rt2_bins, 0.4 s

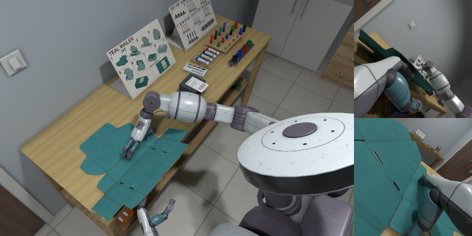R 716 -121 776, 4 3 -100, -4 100 2, 119, tips 21 -45 130, 30 161 129, 6 162 129. L 440 50 864, 6 -100 -3, -99 -6 -14, 75, tips 21 -10 153, 29 -105 154, 6 -106 154. Base. Camera 155 358 1920, 36 -50 -79, -80 -61 2

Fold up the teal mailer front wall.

0 128 128 128 128 128 128 0 128 128 128 128 127 128 128 126 130 178 133 185 134 136 114 93 128 128 128 128 128 128 128 128 128 128 128 128
